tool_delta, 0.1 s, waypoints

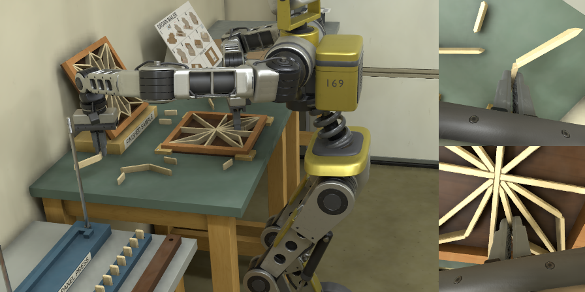R 4 793 1775, 0 100 0, -10 0 99, 5. L -375 751 1574, 0 100 0, -100 0 5, 5. Base. Camera 815, -3 43 90, 100 6 0

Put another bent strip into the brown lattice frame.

R500500500500500498514 L500501501500500500495 B501500500
